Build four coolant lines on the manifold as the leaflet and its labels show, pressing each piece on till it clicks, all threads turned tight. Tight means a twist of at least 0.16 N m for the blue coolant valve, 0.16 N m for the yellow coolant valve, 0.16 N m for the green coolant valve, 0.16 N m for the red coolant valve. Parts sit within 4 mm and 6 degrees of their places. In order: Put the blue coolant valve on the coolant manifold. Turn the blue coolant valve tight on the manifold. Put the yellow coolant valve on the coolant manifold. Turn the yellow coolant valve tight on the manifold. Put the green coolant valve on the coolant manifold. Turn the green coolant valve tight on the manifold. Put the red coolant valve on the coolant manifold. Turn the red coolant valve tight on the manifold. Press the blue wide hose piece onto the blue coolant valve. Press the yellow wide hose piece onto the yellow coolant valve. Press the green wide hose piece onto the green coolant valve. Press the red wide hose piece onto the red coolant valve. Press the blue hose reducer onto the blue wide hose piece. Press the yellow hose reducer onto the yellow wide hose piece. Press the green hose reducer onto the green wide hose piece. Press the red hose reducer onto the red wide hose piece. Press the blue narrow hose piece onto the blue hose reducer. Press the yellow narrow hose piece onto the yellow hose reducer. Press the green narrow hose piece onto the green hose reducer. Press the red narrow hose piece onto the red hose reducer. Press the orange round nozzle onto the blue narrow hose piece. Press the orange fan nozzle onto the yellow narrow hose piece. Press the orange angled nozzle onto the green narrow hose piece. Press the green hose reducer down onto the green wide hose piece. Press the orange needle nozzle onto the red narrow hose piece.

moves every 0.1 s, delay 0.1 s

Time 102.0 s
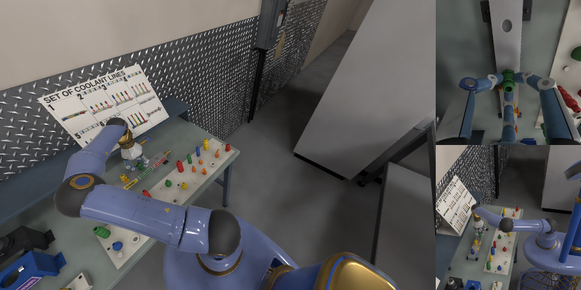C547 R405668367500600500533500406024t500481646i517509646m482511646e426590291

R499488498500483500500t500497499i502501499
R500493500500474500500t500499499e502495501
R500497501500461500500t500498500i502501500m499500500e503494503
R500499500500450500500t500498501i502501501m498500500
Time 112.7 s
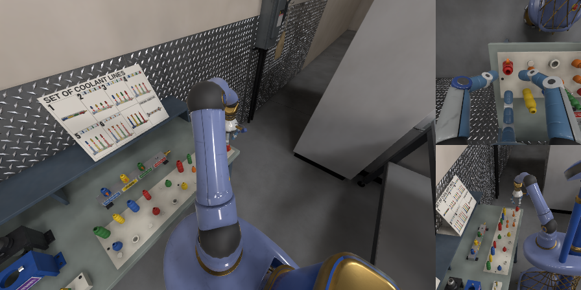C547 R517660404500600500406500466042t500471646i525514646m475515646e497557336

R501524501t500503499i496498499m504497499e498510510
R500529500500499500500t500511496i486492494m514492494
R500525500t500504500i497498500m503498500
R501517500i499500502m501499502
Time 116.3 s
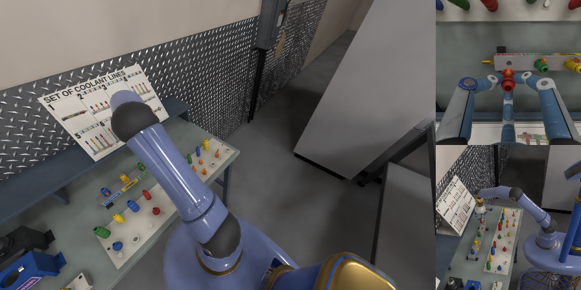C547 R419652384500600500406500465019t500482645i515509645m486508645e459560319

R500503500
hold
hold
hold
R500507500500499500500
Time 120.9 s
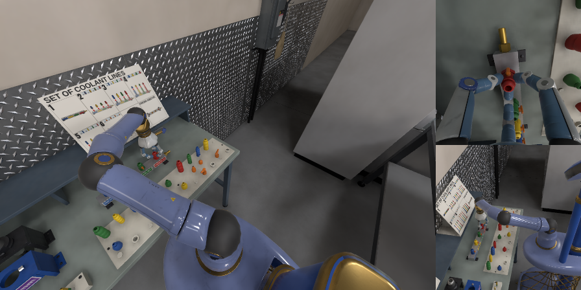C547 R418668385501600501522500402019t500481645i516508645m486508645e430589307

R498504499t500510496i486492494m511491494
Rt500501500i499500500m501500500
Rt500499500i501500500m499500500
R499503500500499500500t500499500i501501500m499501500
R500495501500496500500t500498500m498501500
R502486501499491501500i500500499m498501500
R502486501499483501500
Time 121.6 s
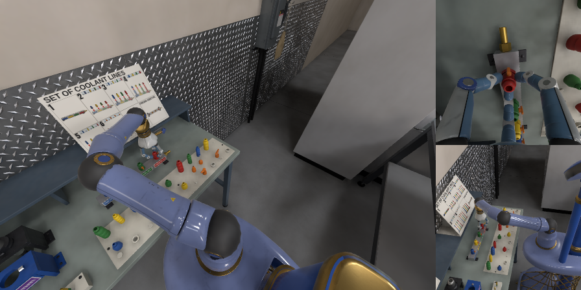C547 R418668384501600501525500403024t500479645i519510646m485510645e431589306

R501491501500474501500t500500499
R500497500500461500500t500499500i502501500m497502500
R500498500500451500500t500498501i502502501m496502501e505491502
R500500500500446501500t500497501i502502501m496502501
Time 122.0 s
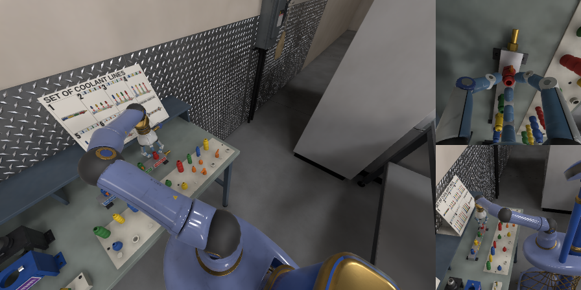C547 R419664385500600500558500419026t500478645i519510645m483510645e433584307

R500500500500445501500t500498501i502502501m497501501
R500499500501445501500e507490503
R500499500501444501500
R500500500500444500500
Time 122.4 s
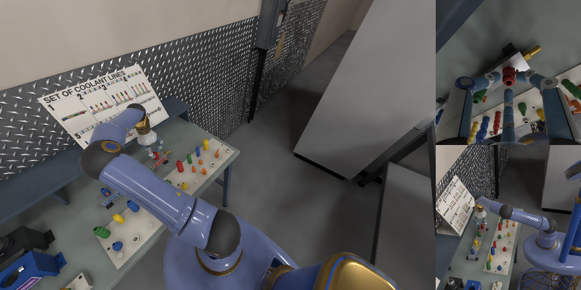C547 R418664385500600500599500483033t500476646i521512646m479512646e436580309

R500499501500445500500
R500499500500444501500e508490505
R500499500500444501500
R500500500500444500500
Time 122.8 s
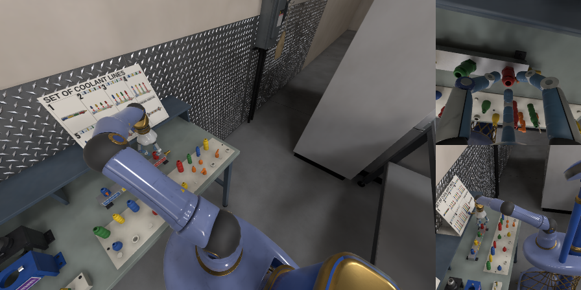C547 R418664385500600500581500559033t500476646i521512646m479512646e439576311

R500500501501445500500
R500500500500444501500
R500499500500444501500
R500499500500445500500e509493506
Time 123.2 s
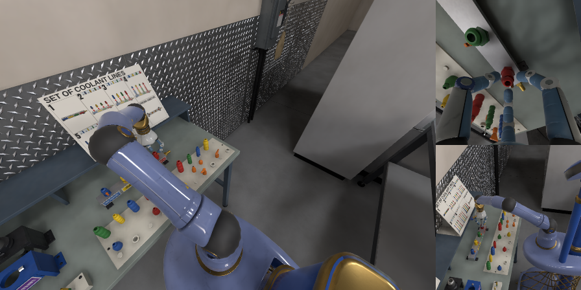C547 R418664385500600500512500599033t500476646i521512646m479512646e444572314

R500499499500444500500
R500499500500445500500
R501500501500444500500
R500500500500444500500e510495507
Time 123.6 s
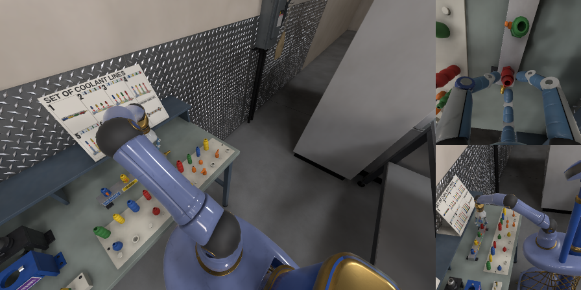C547 R418664385500600500438500578033t500476646i521512646m479512646e448569317

R500499500500445501500
R500499500500445501500
R500499500500444500500
R500500500500445500500
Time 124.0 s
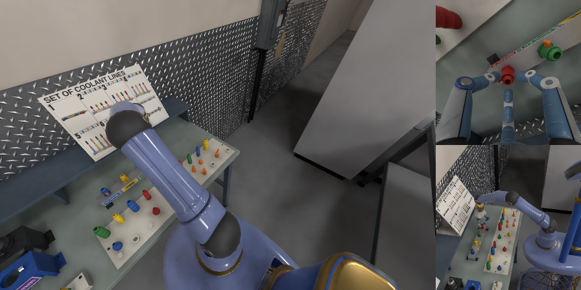C547 R418664385500600500400500509033t500476646i521512646m479512646e453566320

R500500500500445500500e509497507
R500500500500444500500
R500499500500445500500
R501499500500445500500
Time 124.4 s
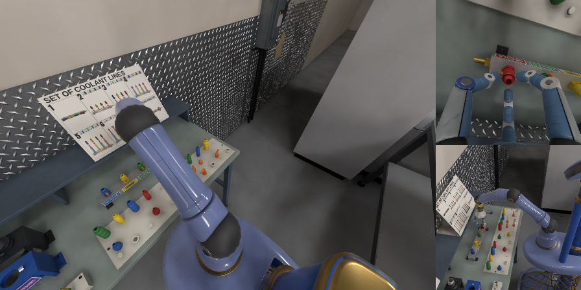C547 R418664385500600500424500435033t500476646i521512646m479512646e457565323

R501500500500446501500
R500502500500451501500
R500504500500459500500t500502500i499499500m502499500e505501505
R500509500501472500500t500505500i497498500m504498500
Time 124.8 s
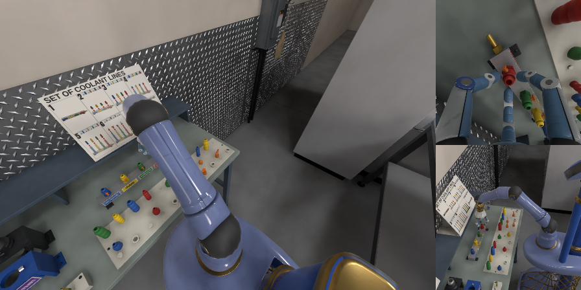C547 R418665385500600500490500400033t500476646i521512646m479512646e462564327

R499512499500484500500
R500509500500494500500t500504500i496498500m504498500
Ri496498500
Rt500502499i497498499m503498499
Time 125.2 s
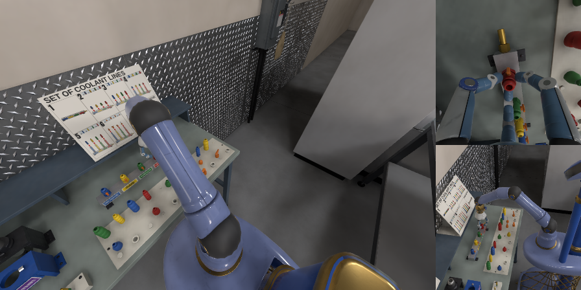C547 R418669385500600500518500402025t500480646i519511646m483510646e462566329

Rt500507497i491495496m509495496
Rt500511495i487492493m513492493
Rt500509496i488493494m512493494
R500499500500502500500i489494494m510494494
R500499500500511500500t500507497i490494495m510495495
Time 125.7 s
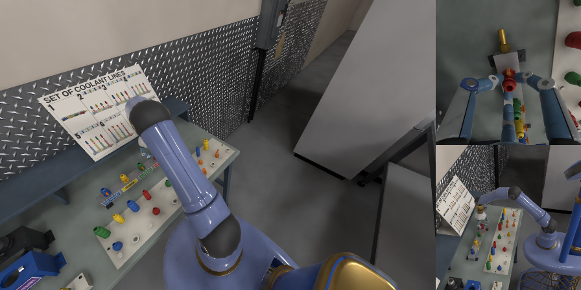C547 R418669385500600500518500402021t500483646i517510646m485509646e462566329

R500499500500523500500
R501500500500539500500m509494495
R501500500500551500500
R501500500500557500500t500509496i487495494m511492494
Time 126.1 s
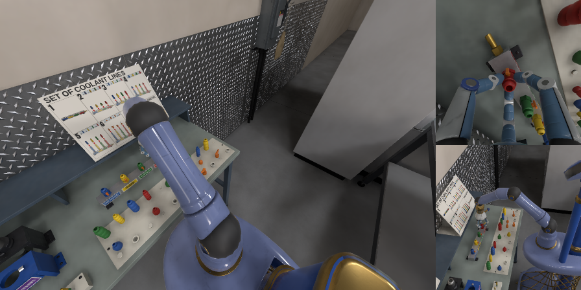C547 R419669385500600500477500403020t500483646i518509646m485510646e461566327

R501500500500558500500t500510495i485494492m512491492e487503489
R501500499500558500500t500511495i484494492m513491492
R501500499499558500500
R501500499499557500500i484493492m514491492
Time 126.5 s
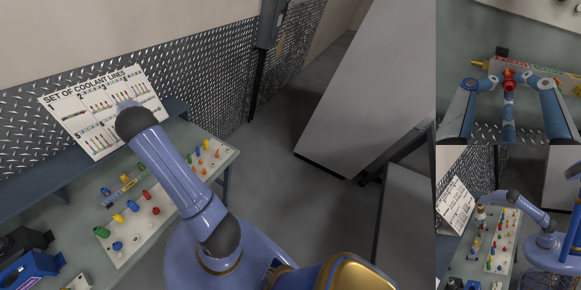C547 R419668385500600500412500452020t500483646i517509645m485509645e456566323

R501500499500558499500t500512494i483492491
R500500498500558499500m514490491e485505489
R500500498500558500500
R500500498500558500500
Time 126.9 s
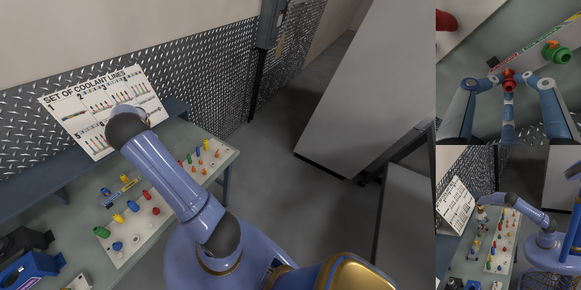C547 R419669384500600500405500532020t500483645i517509645m485509645e451568320

R500500498499558500500
R500500498499559500500m516490491e487509490
R500500498500558500500
R499500498500558499500
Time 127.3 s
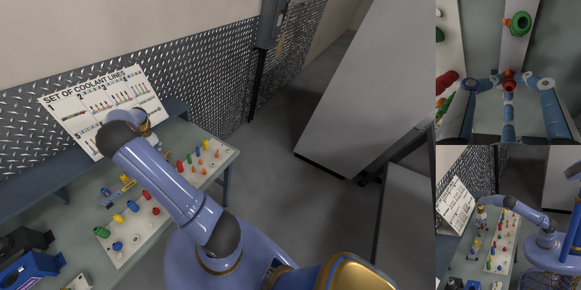C547 R419668384500600500461500592020t500484645i517510645m485509645e446571316

R499500499499557499500
R499501499500558500500
R499501499500558500500e488510491
R499501499500558500500
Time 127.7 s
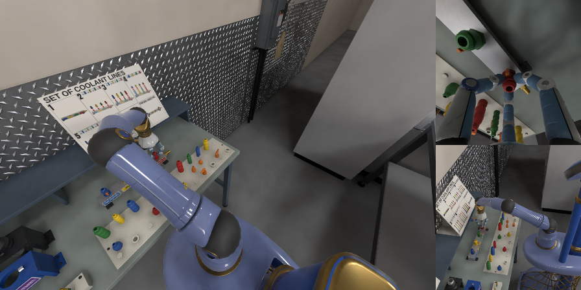C547 R419668384500600500541500591020t500484645i517510645m485510645e441574313

R499501499499558499500i482492490m516488490
R499501499499557499500
R499501499500557499500e490513493
R499501499500558500500i481492490
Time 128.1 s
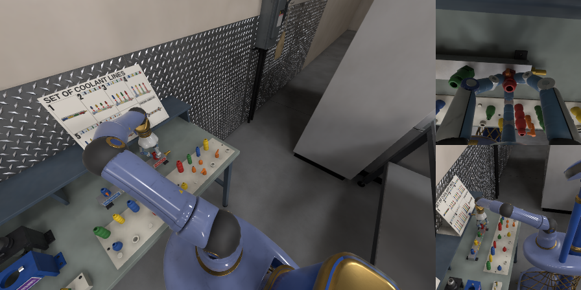C547 R418669384500600500595500531019t500484645i517510645m486510645e437579310

R500501499500558500500t500512494
R500501500499559500500e491514496
R500501500499558499500
R500501500499557499500
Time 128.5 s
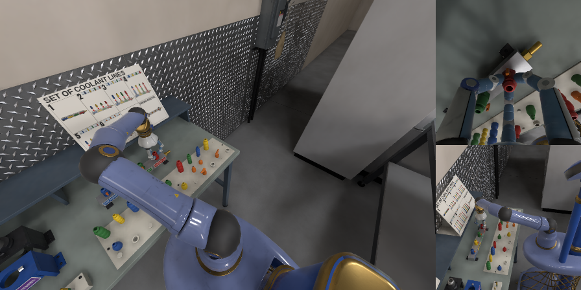C547 R418668384499600500587500450019t500484645i517509645m486509645e433584308

R500501500500556499500
R500501499500547499500
R500501499500534500500e496508498
R500501499499518500500
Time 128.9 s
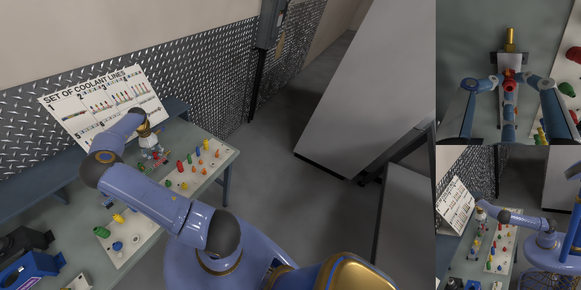C547 R418668385500600501532500405019t500483645i517509645m486509645e431588307

R500501499499506500500
hold
Rt500513494i480493490
Rt500510496i484495493m512491493
Rt500503499i495498498m504497498
R500500499t500499500i501500500m499500500
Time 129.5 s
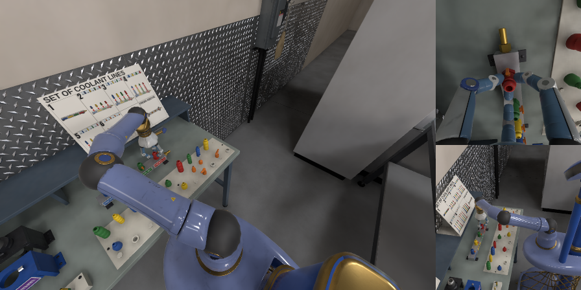C547 R418668385500600500521500402021t500482646i518509646m485509645e430589307

Rt500499500i501501500m499501500
R500499499t500499500i501501500m499501500
R501494499500496500500t500498500i501502500m498501500
R501488500500491500500t500498499i502502500m498501500
R501488500500482500500i501501500m498501500
R500493500500473500500t500499499m498501500
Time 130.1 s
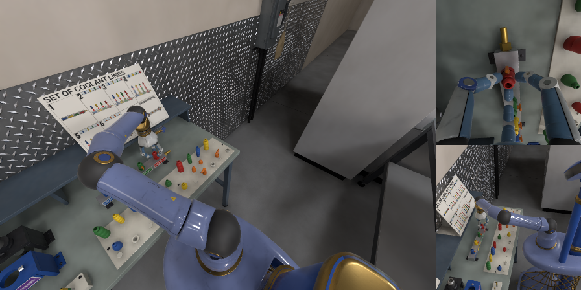C547 R418666384500600500527500404027t500479646i520511646m483510646e431587306

R500498500500461500500t500498500m497502500e503494501
R500498500500451501500t500497501i501501501m497502501
R501499500500446501500
R501500500501444501500
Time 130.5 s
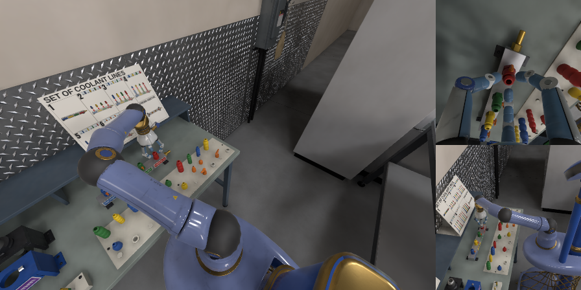C547 R418664384500600500572500431031t500477645i521511646m480512646e433584307

R500500500501443501500m499500500e506490503
R499499500500443500500m499500500
R500499500500445500500
R500499501500445501500
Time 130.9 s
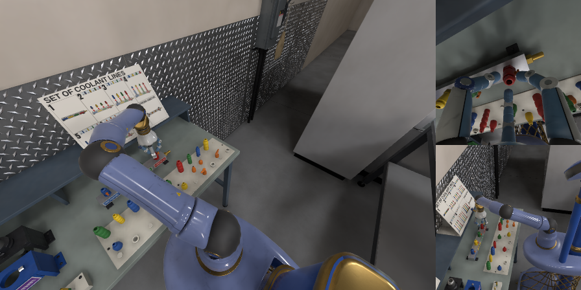C547 R418664384500600500600500505033t500476646i521512647m479512646e436580309

R501499500500444501500
R500499500501444500500e508491504
R500500500501444500500
R500500500500444501500
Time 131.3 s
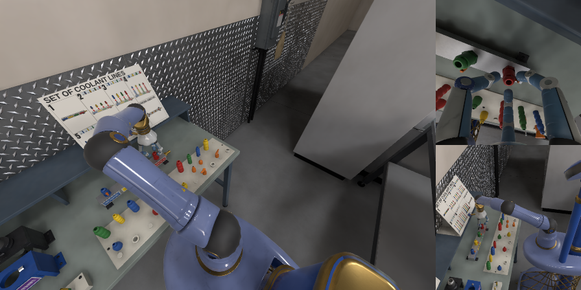C547 R418664384500600500566500575033t500475646i521512647m479512646e440575311

R501499500499444501500
R500499500500444500500e509492506
R499499500500444500500
R500500500500443500500
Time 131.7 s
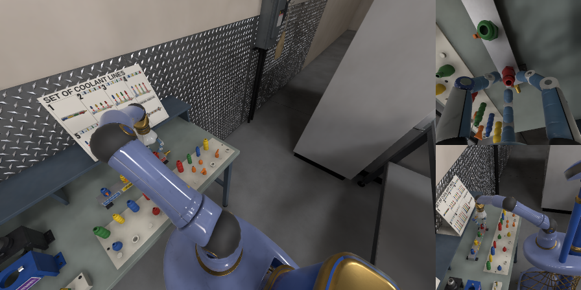C547 R419664384500600500492500600033t500475646i521512647m479512646e444571314

R501500501500443501500
R500499500500445501500
R500501500500452500500e507496505
R500503500500460500500t500502500i497499500m502499500
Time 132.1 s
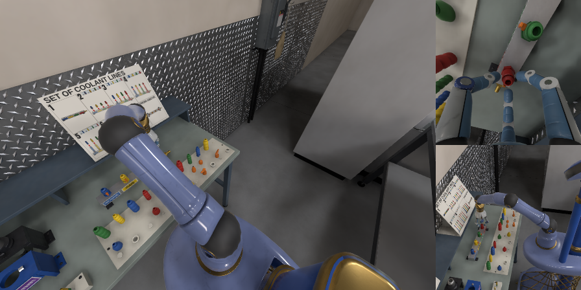C547 R419664384500600500422500563033t500475646i521512647m479512646e449568317

R500509500500472500500t500504500i495498500m504498500
R500512500500484500500i495497500
R500510499500493500500t500504501m504498500
Rt500502500i496498499m503498499
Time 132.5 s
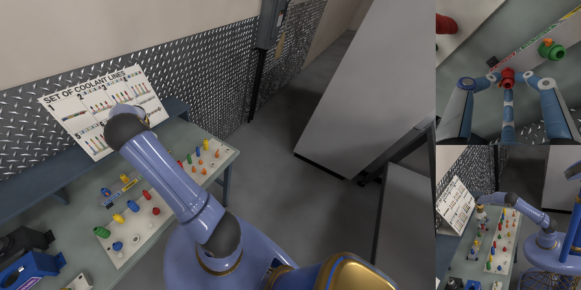C547 R418668384500600500403500525026t500479646i518510647m481511646e450568319

Rt500509496i487493493m513493494
Rt500516492i479488487m520488488
Ri481489488
Rt500513494i484490490m517490490
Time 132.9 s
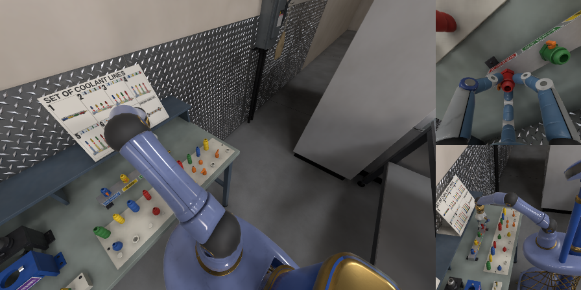C547 R419669384500600500403500523021t500481646i515509646m484510646e450569320

R500499500500502500500t500509495i488492493m513492493
R500499500500512500500t500508497i491494495m511494495
R500499500500525500500
R500499500500540500500t500509496i489494494m511493494
R499499500500552500500i487494494m511491494
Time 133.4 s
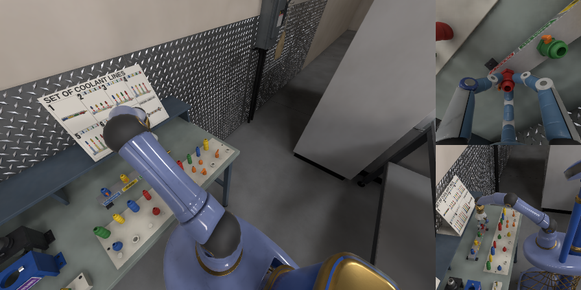C547 R419669384500600500408500539020t500481646i515508646m485510646e449569319

R499500500500558500500t500510495i486493493m512490493e487509491
R499500500500559500500t500511495i485493492m514490492
R500500500500560500500t500512494i485492491m515490491
R500500500500559500500
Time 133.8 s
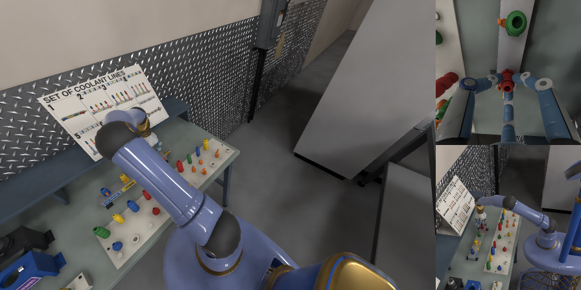C547 R418669385500600500463500593020t500481646i514508646m484509646e445572316

R500500500499560499500i485492492e487512492
R500500500499559499500i484492491m515489491
R500500500500559500500t500512494
R500500500500559500500m516488490
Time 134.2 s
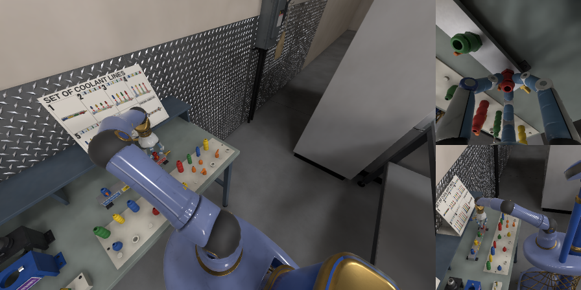C547 R419669385500600499546500589020t500482645i514508646m484510646e440577313

R500500500500560499500t500513494e489513493
R500500500500559499500
R500500500500559499500
R500500500500560500500
